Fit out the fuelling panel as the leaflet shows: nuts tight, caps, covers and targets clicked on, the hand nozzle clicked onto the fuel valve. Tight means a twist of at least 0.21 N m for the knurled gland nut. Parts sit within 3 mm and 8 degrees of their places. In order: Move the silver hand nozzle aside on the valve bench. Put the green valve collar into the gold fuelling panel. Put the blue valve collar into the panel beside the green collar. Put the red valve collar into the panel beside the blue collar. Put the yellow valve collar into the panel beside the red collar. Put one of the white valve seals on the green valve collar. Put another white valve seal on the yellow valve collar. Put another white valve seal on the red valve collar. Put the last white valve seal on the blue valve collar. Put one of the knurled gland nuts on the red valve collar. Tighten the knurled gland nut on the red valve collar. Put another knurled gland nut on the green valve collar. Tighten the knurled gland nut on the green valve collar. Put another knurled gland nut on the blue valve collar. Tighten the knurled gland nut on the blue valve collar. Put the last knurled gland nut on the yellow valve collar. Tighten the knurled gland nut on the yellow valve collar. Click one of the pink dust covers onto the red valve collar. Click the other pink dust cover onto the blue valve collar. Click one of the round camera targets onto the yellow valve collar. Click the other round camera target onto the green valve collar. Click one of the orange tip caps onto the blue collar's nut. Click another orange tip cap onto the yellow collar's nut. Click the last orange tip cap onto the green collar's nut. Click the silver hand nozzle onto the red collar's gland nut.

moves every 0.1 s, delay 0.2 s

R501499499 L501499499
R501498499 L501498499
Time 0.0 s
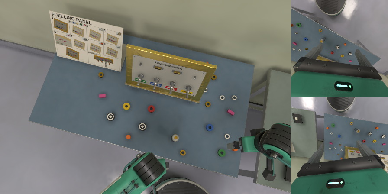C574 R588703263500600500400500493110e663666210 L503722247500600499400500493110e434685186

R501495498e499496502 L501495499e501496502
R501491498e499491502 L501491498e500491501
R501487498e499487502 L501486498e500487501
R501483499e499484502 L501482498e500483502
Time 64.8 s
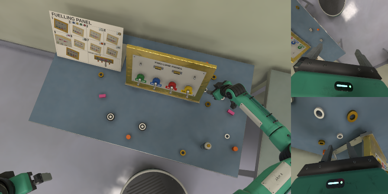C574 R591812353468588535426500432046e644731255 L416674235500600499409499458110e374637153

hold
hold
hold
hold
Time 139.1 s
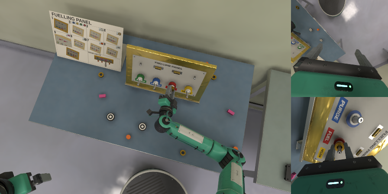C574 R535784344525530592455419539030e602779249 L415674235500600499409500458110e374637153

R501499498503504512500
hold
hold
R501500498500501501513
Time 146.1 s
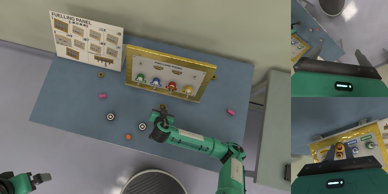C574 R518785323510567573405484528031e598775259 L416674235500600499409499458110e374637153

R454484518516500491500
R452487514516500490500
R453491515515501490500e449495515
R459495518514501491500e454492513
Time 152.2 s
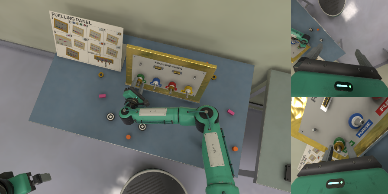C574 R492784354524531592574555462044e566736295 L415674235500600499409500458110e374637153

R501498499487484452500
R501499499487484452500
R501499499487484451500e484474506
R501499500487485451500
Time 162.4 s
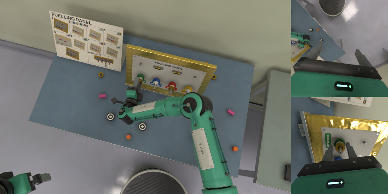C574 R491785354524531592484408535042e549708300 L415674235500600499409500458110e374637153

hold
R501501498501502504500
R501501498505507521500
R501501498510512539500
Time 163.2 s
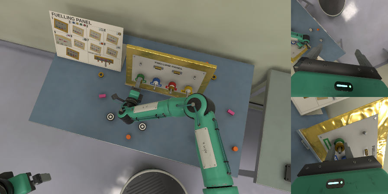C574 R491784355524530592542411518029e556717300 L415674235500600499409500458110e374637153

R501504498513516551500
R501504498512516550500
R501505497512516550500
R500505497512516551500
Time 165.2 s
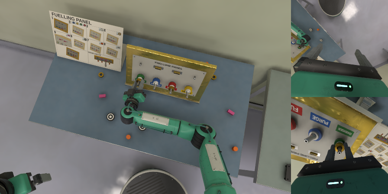C574 R492784355525531592407535514029e566769274 L415674235500600499409500458110e374637153

R499499499514516550500
R500499499514516550500e489517480
R500498499514516551500
R500499498513515547500
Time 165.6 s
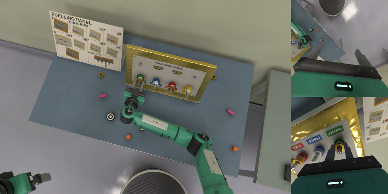C574 R492784355525531592415461536029e563777265 L415674235500600499409500458110e374637153

R501499498508509530500
hold
hold
hold
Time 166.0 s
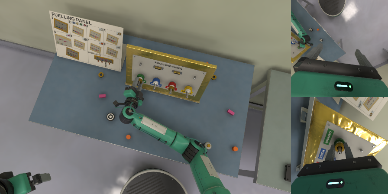C574 R492784356524531592455420539029e559781260 L415674235500600499409500458110e374637153

R501499498500500501514
hold
hold
hold
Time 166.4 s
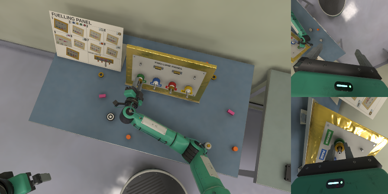C574 R492784355524531592456419539041e559781259 L415674235500600499409500458110e374637153

R502500500498497489500e503495509
R501500500492490469500
R502499500488485455500
R501499499487483450500e510481522
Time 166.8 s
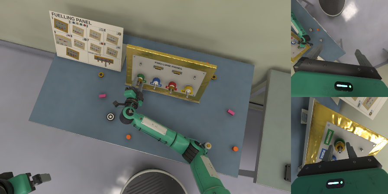C574 R492784355524531592445426539043e561779263 L415674235500600499409500458110e374637153

R502500499487483450500
R502499500487484451500
R501500500487484451500e505480521
R501499500487484450500
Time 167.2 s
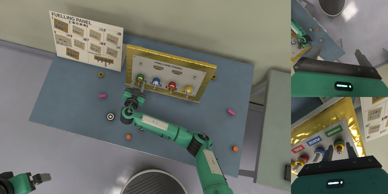C574 R492784355524531592404492528043e566772271 L415674235500600499409500458110e374637153

R501499499486484450500
R501499499486484450500e502477519
R501499499487484451500
R501499500487483451500
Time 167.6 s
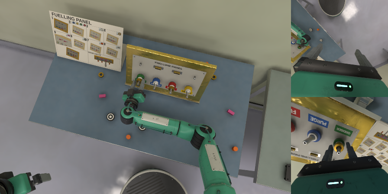C574 R491785355524531592422563499043e568762280 L415674235500600499409500458110e374637153

R501499500486484450500
R501499500486484450500e497475517
R500499499487484451500
R501499499487484451500
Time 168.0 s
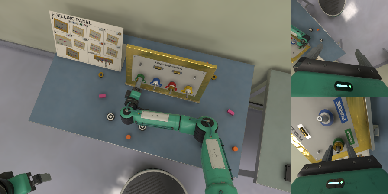C574 R491785355525531592488595471043e568752287 L415674235500600499409500458110e374637153

R501499499486484450500
R501499499486484450500e493473513
R501499499487483451500
R501499500487483451500
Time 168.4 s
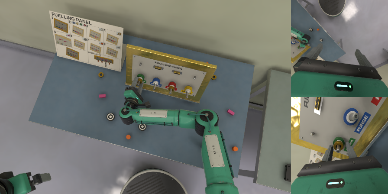C574 R491785355525531592562568461043e567742292 L415674235500600499409500458110e374637153

R501499500486484450500
R501499499486484450500
R500499499487484450500e486474508
R500499499487484451500
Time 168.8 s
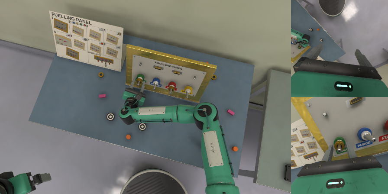C574 R491785355524531592597500475043e564731297 L415674235500600499409500458110e374637153

R500498499486484450500
R501499499486484450500
R501499499487484451500
R501499499487484451500
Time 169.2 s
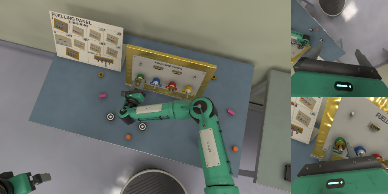C574 R491785355524531592572431504043e558720299 L415674235500600499409500458110e374637153

R500498499489487462500
R501498499494494481500
R501500499498499495500
hold
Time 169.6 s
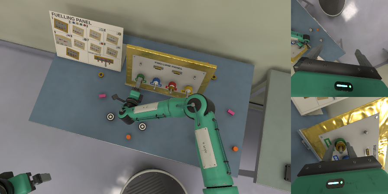C574 R491785355524531592516405527043e553713300 L415674235500600499409500458110e374637153

R501499500
R501499499500500501460
R501499499500500500460e496498500
R501499499500500500460
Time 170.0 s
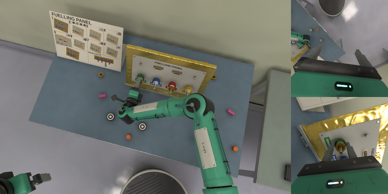C574 R491785355524531592515405528043e553713300 L415674235500600499409500458110e374637153

R501502498500500500490
R501502498503503512490
R501502498508510531490
R501503498512515546500
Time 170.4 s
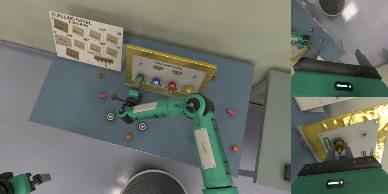C574 R491784355524530592517405527029e553713300 L415674235500600499409500458110e374637153

R501503498513516551500
R501503498513516551500
R501504498513517551500
R500504498513517551500
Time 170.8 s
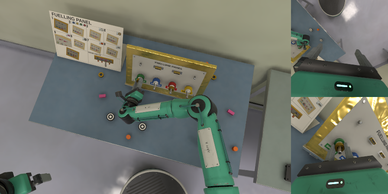C574 R491784355524530592575434502029e560723299 L416674235500600499409500458110e374637153

R500504498513516552500e509527491
R500504498513516552500e507525491
R499504498513516552500
R499504498513516552500
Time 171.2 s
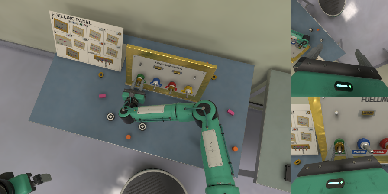C574 R492784355525530592596504472029e564734296 L416674235500600499409500458110e374637153

R499504498513515552500
R498504498513515552500
R498504498513515552500
R498503498513515551500e502524486
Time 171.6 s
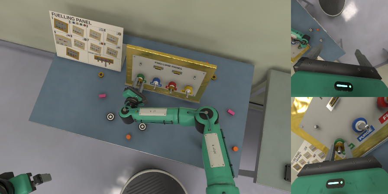C574 R492784355525530592556573461029e567745291 L416674235500600499409500458110e374637153

R498503498513515552500
R498503498513515552500
R498502499513516552500
R498502499513516552500e497523484
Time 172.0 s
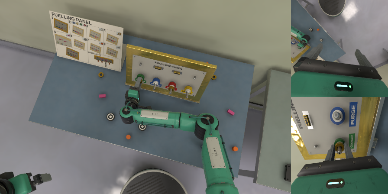C574 R492784355525530592481595474029e569756284 L416674235500600499409500458110e374637153

R498501499513516552500
R498501499514516552500
R498500499514516552500
R498500499514516551500e493520481
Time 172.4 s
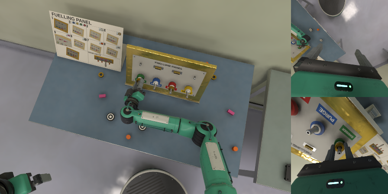C574 R492784355525531592418557504029e567766277 L415674235500600499409500458110e374637153

R499500499514516551500
R499499499514516552500
R499499499514516552500e489518479
R500499499512515547500
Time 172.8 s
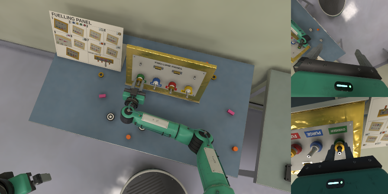C574 R492784356525531592406483531029e564775268 L415674235500600499409500458110e374637153

R500499498510511536500
R500499498508509528500
R500499498506508525500
R500500498506507522500e494505493
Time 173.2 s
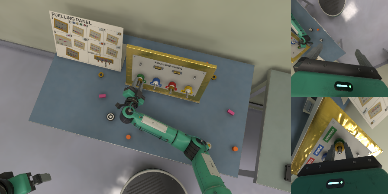C574 R492784356524531592441429539029e560780261 L415674235500600499409500458110e374637153

R501500498505506520500
R501500498504505515500
hold
hold
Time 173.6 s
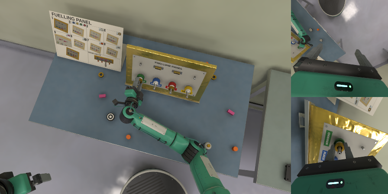C574 R492784356524531592468413537029e558782258 L415674235500600499409500458110e374637153

R501500498
hold
R501500498502502507500
R501500498504505517500
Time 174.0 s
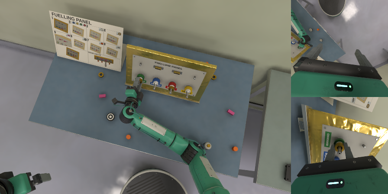C574 R492784356524531592472411537029e558782258 L415674235500600499409500458110e374637153

R501500498505506519500
R501500498503504512500
hold
hold
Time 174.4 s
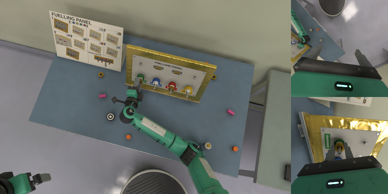C574 R492784356524530592490406534030e556784256 L415674235500600499409500458110e374637153

hold
R502500498500501501513
hold
hold
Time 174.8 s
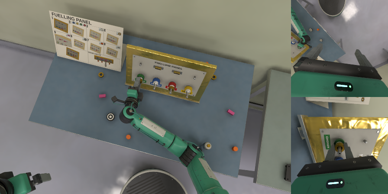C574 R492784356524531592492406533031e556784255 L415674235500600499409500458110e374637153

hold
R499497492
R496493479499499499500
R497491465496497496500e506506491
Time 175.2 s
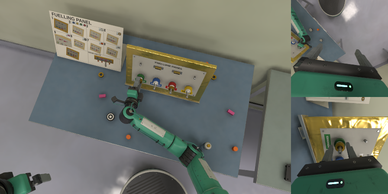C574 R492784355525531592493406533043e556784255 L415674235500600499409500458110e374637153

R502492455493494493500e515508488
R512496451491491491500e525510485
R521502452490489490500e535510483
R527505456490488489500e541507484
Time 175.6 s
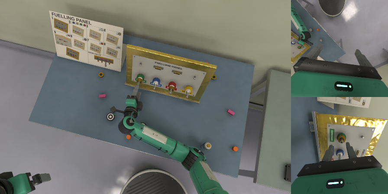C574 R492781337520537591481411540043e563788249 L415674235500600499409500458110e374637153

R530504461491488489500e542503487
R530503466491489489500e541499491
R530501471490489489500e539495495
R530498478490488488500e538491499
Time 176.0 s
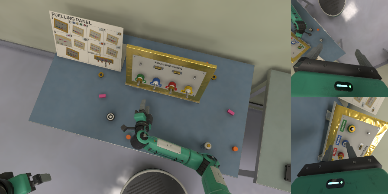C574 R504783320510547588460421547043e581790243 L415674235500600499409500458110e374637153

R531497484491488488500e538488503
R531495491491488489500e537485507
R531493497491488489500e535482511
R531491503491488488500e534478513
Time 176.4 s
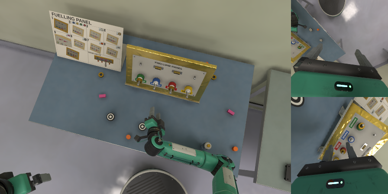C574 R516782313504557582439436547043e597785243 L415674235500600499409500458110e374637153

R531490508491488488500e533475515
R530489510492488489500e532473515
R529492510492488490500e531472513
R528495508492488490500
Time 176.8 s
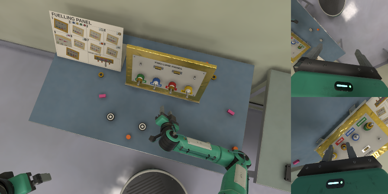C574 R529778315500567575421454541043e612774249 L415674235500600499409500458110e374637153

R527498505492487489500
R526501502491486490500
R526503500491487490500
R525505498492486491500
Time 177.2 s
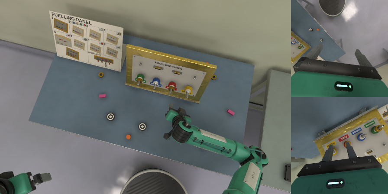C574 R540777318497576565409472529043e626762251 L416674235500600499409500458110e374637153

R524507496492486491500
R523509494492486492500
R523510493493485493500
R523511492493484493500
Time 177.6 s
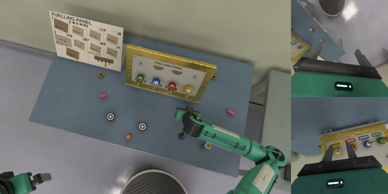C574 R550781317495583555401487511043e638749250 L416674235500600499409500458110e374637153

R522513491492484493500
R521515490492484494500
R521515489493484495500
R520515488494484496500
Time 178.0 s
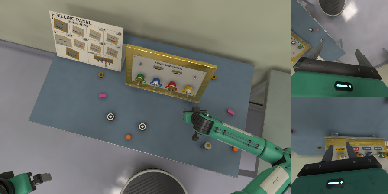C574 R559787313492589544401497488043e647734247 L416674235500600499409500458110e374637153

R519514488494483497500
R515511490494485497500
R509506494496488498500
R503501497498492499500
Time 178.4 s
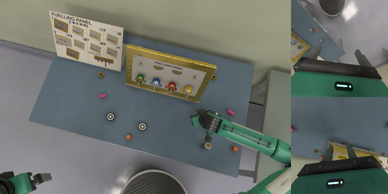C574 R567793309487593534406500465043e653719246 L416674235500600499409499458110e374637153

hold
R500499498
hold
hold
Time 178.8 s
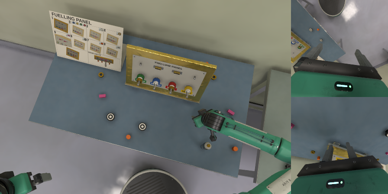C574 R568793309486594531409500458043e653716246 L416674235500600499409499458110e374637154

hold
B501500499
B507501491
B518501476
B530502459
R499502503499500500500 B540502445
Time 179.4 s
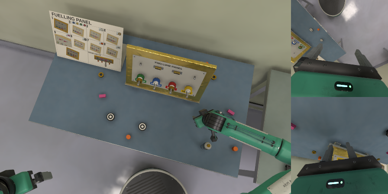C574 R571793309487594532408500461043e654717245 L417674240500600500408500461110e372637161

B547501437
R500500501 B550501433
B548501434
B542501441
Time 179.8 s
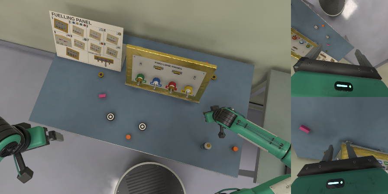C574 R589794315493594533402500478043e659717236 L424675276500600499403500478110e367637204

B533501454
B521501470
B510501486
hold
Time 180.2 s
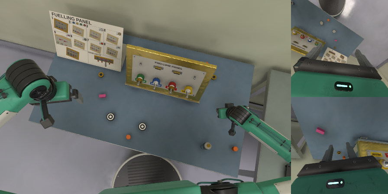C574 R604794317497594533400500492043e662715228 L436674300499600499400499492110e368637237

hold
hold
hold
hold
